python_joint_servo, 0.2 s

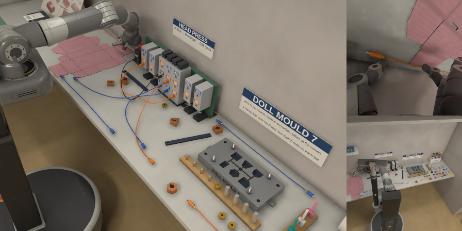R joints -4 83 49 60 -67 39 -81, 749 414 40, 25 36 -90, -55 81 18, 96, tips 0 -61 176, 30 123 159, 0 58 178, -30 125 157. Torso joints 867. Base. Camera -28 -1224 1107, 42 62 -66, 86 -51 6
arm.servo_j([-0.069, 1.452, 0.847, 1.048, -1.177, 0.676, -1.411])
arm.gripper.move(0.096)
arm.move_thumb(0.000, -0.061, 0.176)
arm.move_index(0.030, 0.123, 0.159)
arm.move_middle(0.000, 0.058, 0.178)
arm.move_ring(-0.030, 0.125, 0.157)
torso.move(0.867)
base.move(0.000, 0.000, 0.000)

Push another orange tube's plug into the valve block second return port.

arm.servo_j([-0.076, 1.466, 0.841, 1.034, -1.178, 0.663, -1.408])
arm.move_thumb(0.000, -0.060, 0.175)
arm.move_index(0.030, 0.125, 0.156)
arm.move_ring(-0.030, 0.124, 0.156)
